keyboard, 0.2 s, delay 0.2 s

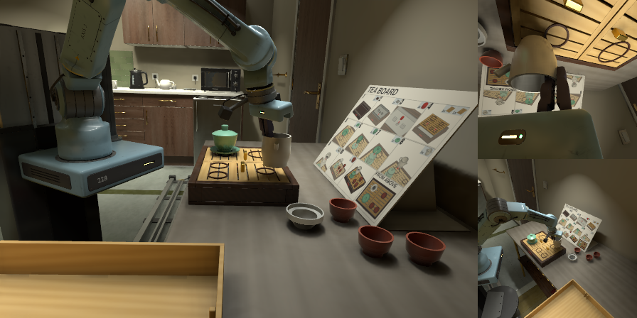R 73 135 665, 22 96 17, -56 -2 83, 4. Base. Camera 1098, 1 28 96, 100 -3 0

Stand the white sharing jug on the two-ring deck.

> a7 r6 w44 q2 x4
